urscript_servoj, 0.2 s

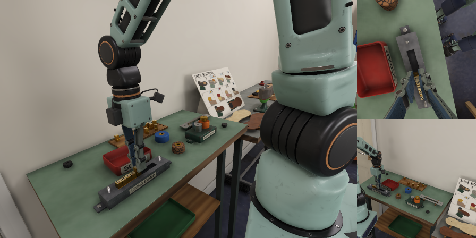R joints -47 11 -48 126 11 48 97, 389 17 62, 0 0 -100, -97 26 0, 12. Torso joints 311. Base. Camera 92 330 343, 44 -82 -36, -89 -45 -5
servoj([-0.8232, 0.1926, -0.8367, 2.1937, 0.1880, 0.8302, 1.6985])
rq_move(233)
set_torso([0.311])
set_base([0.000, 0.000, 0.0000])

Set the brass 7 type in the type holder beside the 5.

servoj([-0.8177, 0.2016, -0.8307, 2.1988, 0.1996, 0.8179, 1.6899])
rq_move(254)
